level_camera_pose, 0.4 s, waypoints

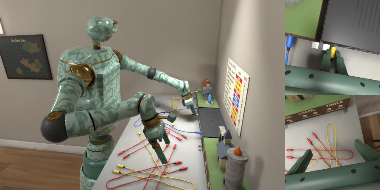R 67 468 610, 37 92 -8, -21 0 -98, 110. L 326 596 1156, 41 91 -9, -21 0 -98, 11. Base. Camera 641, -2 36 93, 100 5 0
R517617402537592492479500402110 L582649539541591491479500402011 B500500500

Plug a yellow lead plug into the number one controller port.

R517617402537593492479500402110 L585649538541591491479500402000
